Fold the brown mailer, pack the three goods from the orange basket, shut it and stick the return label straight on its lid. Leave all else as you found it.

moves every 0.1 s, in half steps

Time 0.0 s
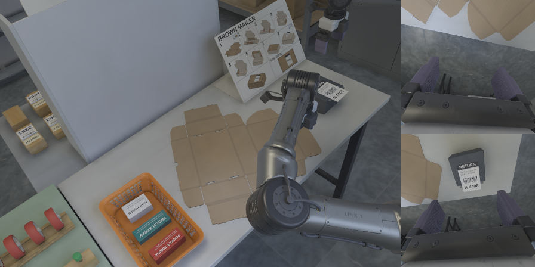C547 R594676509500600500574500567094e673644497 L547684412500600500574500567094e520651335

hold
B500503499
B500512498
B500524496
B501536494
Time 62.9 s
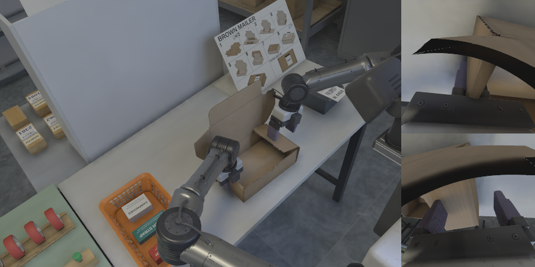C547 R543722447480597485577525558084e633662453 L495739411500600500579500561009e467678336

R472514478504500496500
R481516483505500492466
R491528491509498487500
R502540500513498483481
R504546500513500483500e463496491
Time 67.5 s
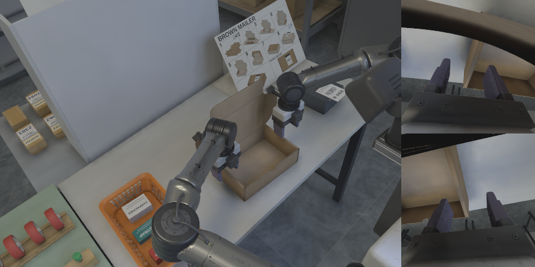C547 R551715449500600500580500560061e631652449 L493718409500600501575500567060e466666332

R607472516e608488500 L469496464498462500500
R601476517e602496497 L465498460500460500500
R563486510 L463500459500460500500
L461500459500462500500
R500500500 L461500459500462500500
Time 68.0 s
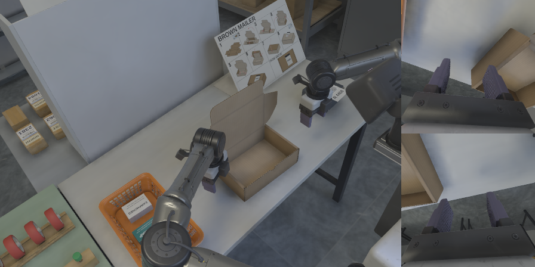C547 R571710452500600500580500560061e651650449 L485717398500600500546500589060e462666320

L461500459500460500500
L465500460498460500500
L465500460498462500500e491494457
L465500458500462500500
R498502500 L463500459500462500500
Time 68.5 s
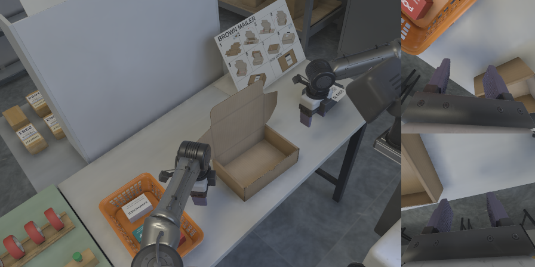C547 R570709452500600500580500560061e651650449 L475717388500600500512500599060e459665308

L463500459500462500500
L463500461500460500500
L465500460500460500500
L465500458500462500500
L463498459500462500500
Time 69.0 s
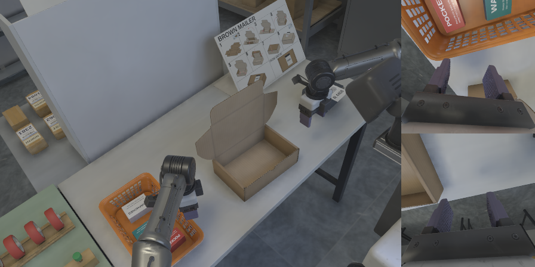C547 R570710452500600500580500560061e651650449 L465717377500600500476500597060e457667295

L463500459498462500500
L463500461498462500500e501500460
L463500461500460500500e501502462
L463498461500460500500e501506460
L467500462500464500500e501508464
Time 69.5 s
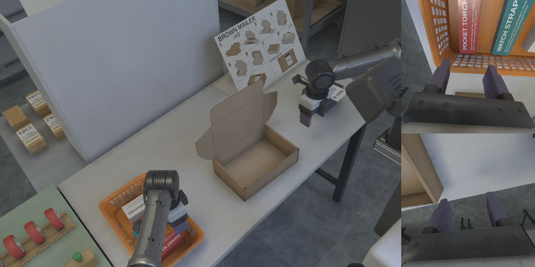C547 R570710452500600500580500560061e651650449 L455716366500600500443500582060e457668284

L480500475500478500500e502502476
L493500490
hold
hold
hold
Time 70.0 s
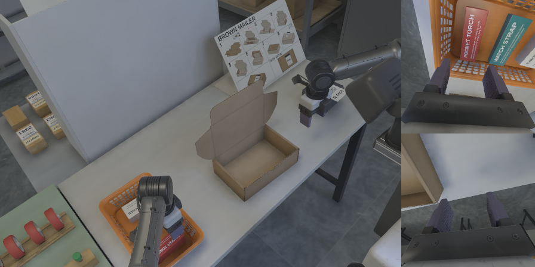C547 R570710452500600500580500560061e651650449 L453716363500600500435500576060e457669281

hold
L500500502
hold
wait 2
L483532485500496500497
L468564474500494500500
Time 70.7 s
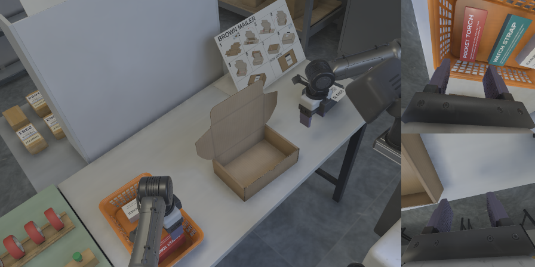C547 R570710452500600500580500560061e651650449 L451718362500600500435500576060e457670281

L472582476500494500500
L485580487
L494570496
L498552500
L500528500
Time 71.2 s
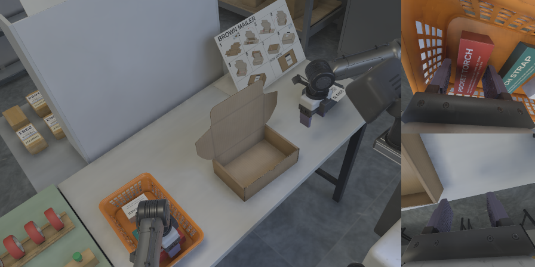C547 R570710452500600500580500560061e651650449 L447737359500600500433500574057e456677279

hold
hold
L500500500500500500467
hold
L500500500
hold
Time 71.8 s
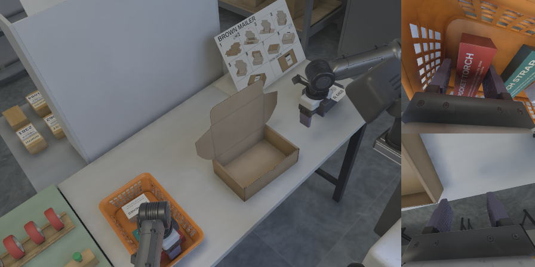C547 R570710452500600500580500560061e651650449 L447739359500600500433500574057e456678279

hold
hold
hold
hold
L500492500e500492504
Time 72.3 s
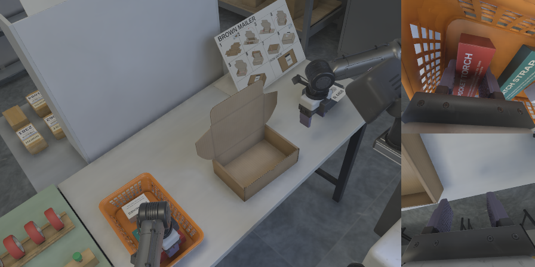C547 R570710452500600500580500560061e651650449 L447739359500600500433500574040e456678279

L500456502e502480500
L500414502e504470498
L504396506e506464496
L511400511500502500500
L526430524500516500500
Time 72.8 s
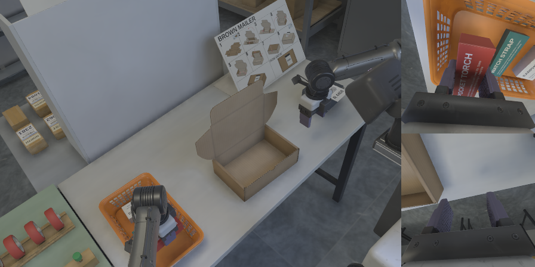C547 R570710452500600500580500560061e651650449 L448719360500600500433500574040e457670279

L539464537498530500500
L549488547498536500500
L554498552500538500500
L556500554502538500500
L556500552500538500500e502486556
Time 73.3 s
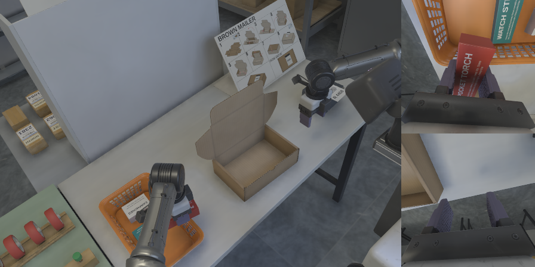C547 R570710452500600500580500560061e651650449 L461714372500600500459500591040e457667290

L558500554500538500500e504484558
L558498554500536500500e506486560
L556500554500536498500e508490562
L556500554500538498500
L556500554502538500500
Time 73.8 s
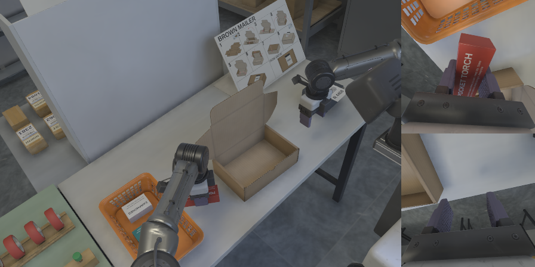C547 R570710452500600500580500560061e651650449 L476714386500600499493501600040e459664307

L556498554502538500500
L556498552500536500500
L558500552500536500500
L556500554500538500500e523494565
L556500554500538500500e527494566
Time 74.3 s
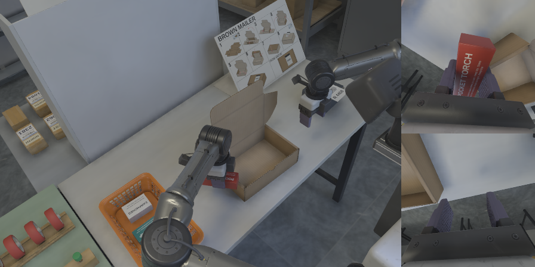C547 R570710452500600500580500560061e651650449 L491714400500600500527500596040e464663324

L556498554500538500500e529496564
L558500552500536500500e530500562
L558500552502536500500e532502562
L556500554502538500500e534504562
L556498554500538500500e538504561
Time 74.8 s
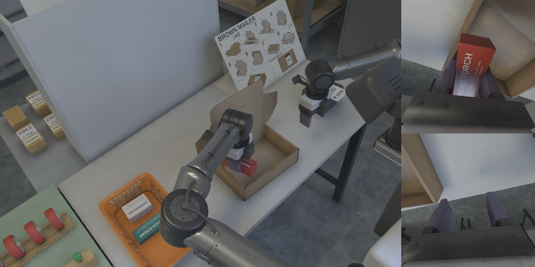C547 R570710452500600500580500560061e651650449 L507714415500600500559500581040e472663341

L556498554500538500500e542504561
L558500554500538500500e544506559
L554500548502534500500e542506553
L534500530502520500500e526504532
L511500511500508500500e511500511
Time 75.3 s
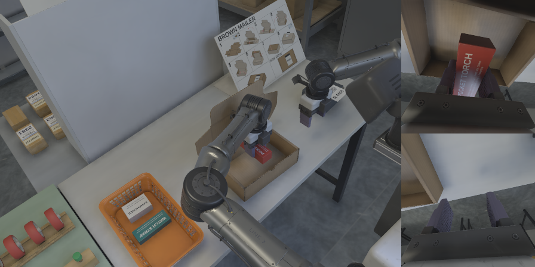C547 R571710452500600500580500560061e651650449 L520714427500600500580500560040e482665355

hold
hold
hold
hold
L498528502
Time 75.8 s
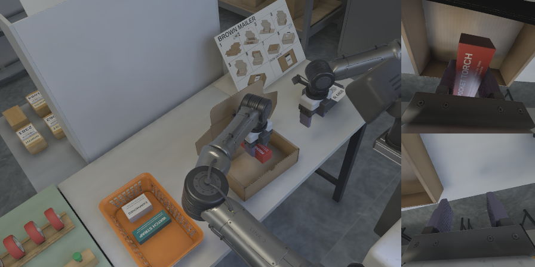C547 R570710452500600500580500560061e651650449 L520714427500600500580500559040e483664355

L498558502
L498574502500502500500
L500572502
L500568500
L500562500e500528506
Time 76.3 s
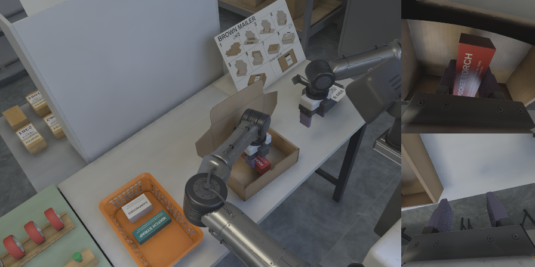C547 R570710452500600500580500560061e651650449 L520732428500600500581500559040e482674356

L500544500
L500528500500500500510
L500512500500500500507
hold
hold
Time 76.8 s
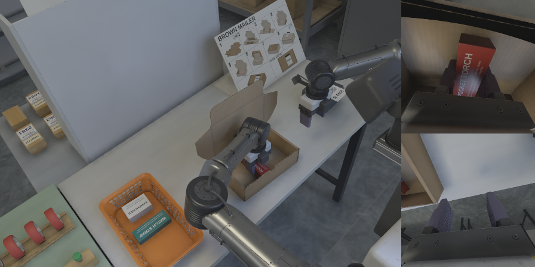C547 R570710452500600500580500560061e651650449 L520739428500600500581500559043e482677357

hold
L500500500
L500494500
L500456500
L498414500500500500518
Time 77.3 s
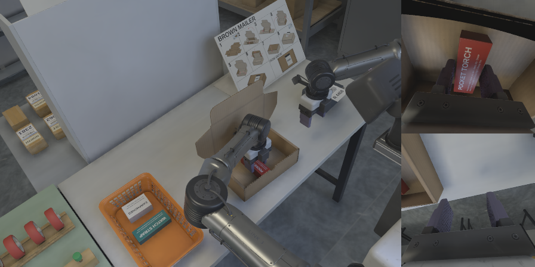C547 R570710452500600500580500560061e651650449 L520733428500600500581500559047e482676357

L492396497500498500500e497442484
L483406489500494500500e492448478
L466438474500482500500e480464467
L451474463500468500500e469480456
L441494454500462500500
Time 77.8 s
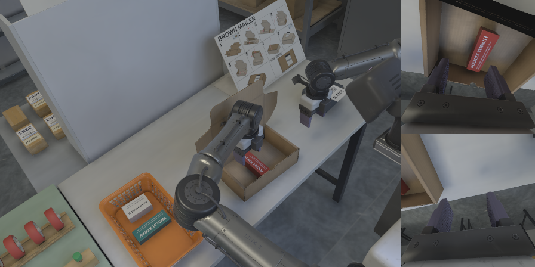C547 R570710452500600500580500560061e651650449 L512716422500600500570500571065e478665349

L436500452500462500500
L436502452500462500500
L436502452498462500500
L434502453498462500500
L432502453500462500500e470496438
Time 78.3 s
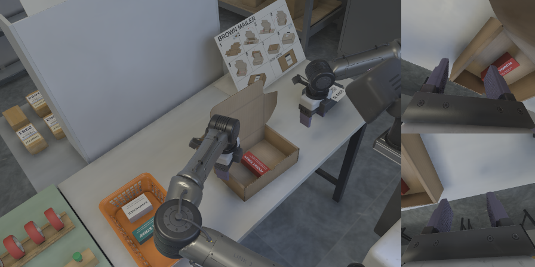C547 R570710452500600500580500560061e651650449 L494716409500600500541500591065e468665334

L433502455500462500500e474494440
L433500457500462500500
L431500459500462500500
L429500461500462500500
L429500463500462500500
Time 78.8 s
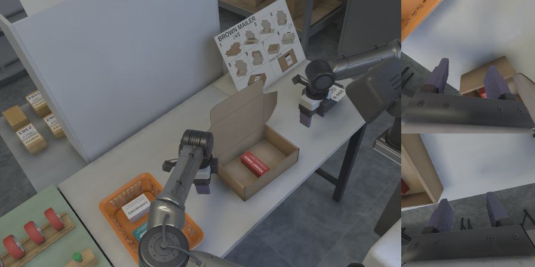C547 R570710452500600500580500560061e651650449 L476716398500600500507500600065e461665319

L427500463498462500500
L427500463498462500500e489502459
L427500465500462500500e491500461
L427500465500462500500e493500462
L427500463500462500500
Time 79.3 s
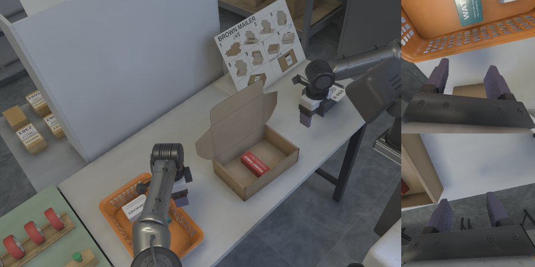C547 R570710452500600500580500560061e651650449 L456716388501600500472501596065e458666308

L427500465500462502500
L427500465500462502500
L427500465500462500500
L433500467500464500500
L458500479500478500500
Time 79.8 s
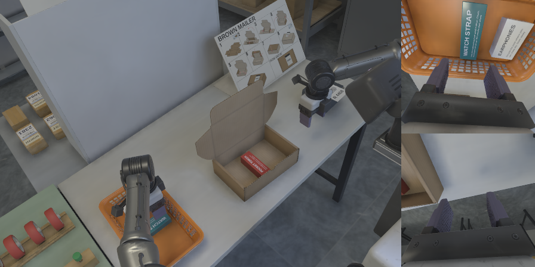C547 R570710452500600500580500560061e651650449 L438716379500600500442500581065e457668300

hold
L500500500
hold
L498504498500500502497
L487526493500496500500e500504494
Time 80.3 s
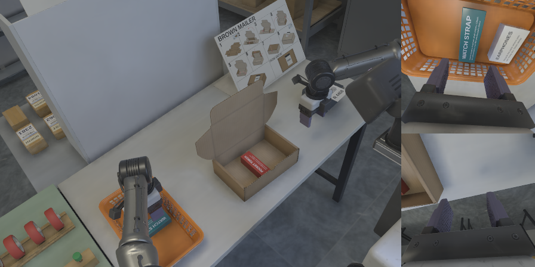C547 R570710452500600500580500560061e651650449 L437717379500600500441500580065e457669299

L481550487500494500500e497512492
L481564485500494500500
L485566489500496500500
L491566493
L498562498
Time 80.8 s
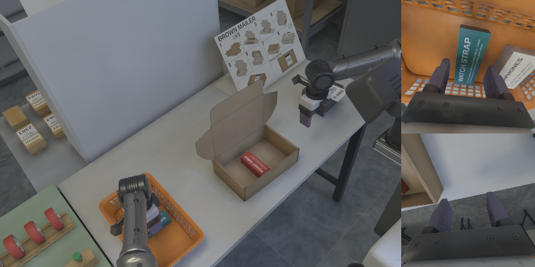C547 R570710452500600500580500560061e651650449 L433734376500600500437500578062e456675298

L500548500
L500534500
L500516500
L500506500
hold
L500500500500498500468
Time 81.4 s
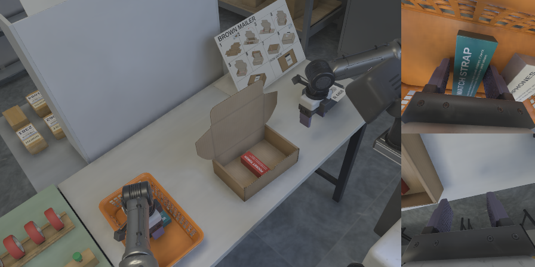C547 R570710452500600500580500560061e651650449 L433740376500600500437500578062e456678299

hold
L500500500500500500500
hold
L500500500
hold
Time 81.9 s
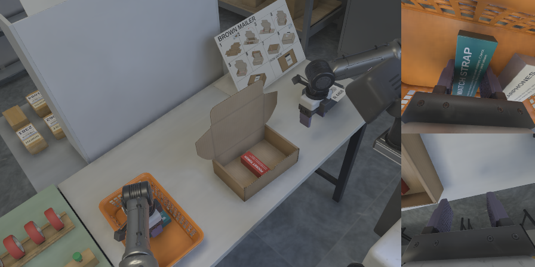C547 R570710452500600500580500560061e651650449 L433740376500600500437500578044e456678299

L500492500
L500454500
L502412502e504460496
L506392506500502500500e506450500
L517402509500506500500e506456504
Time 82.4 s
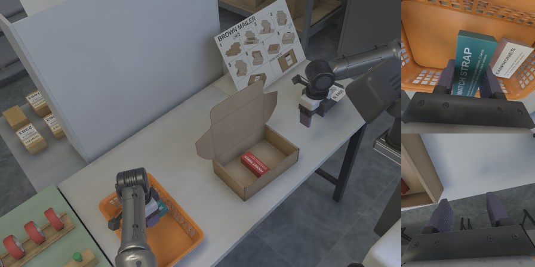C547 R570710452500600500580500560061e651650449 L434725376500600500437500578043e456671298

L533434516500518500500
L548468523498530500500
L556490528498538500500
L560498530500540500500
L564500531500540498500
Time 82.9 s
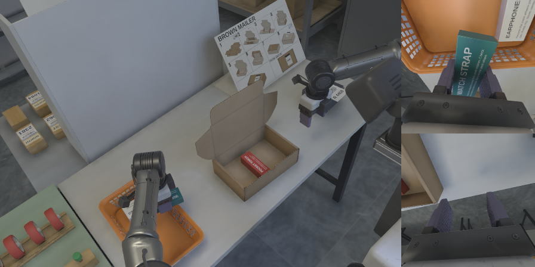C547 R570710452500600500580500560061e651650449 L448716383500600500464500593043e457667301

L566500531500540498500
L564500531500538500500e506490528
L564500531500538500500
L564500531500538500500
L564500531500540500500
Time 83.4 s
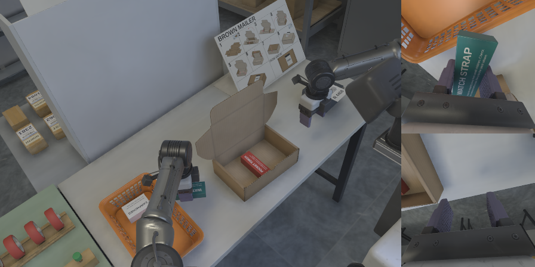C547 R570710452500600500580500560061e651650449 L465716391500600500499500600043e459666309

L565500533500540500500
L565500533500538498500
L565500533500538498500e513492541
L565500533500540500500e515490541
L563498534502540500500e517492547
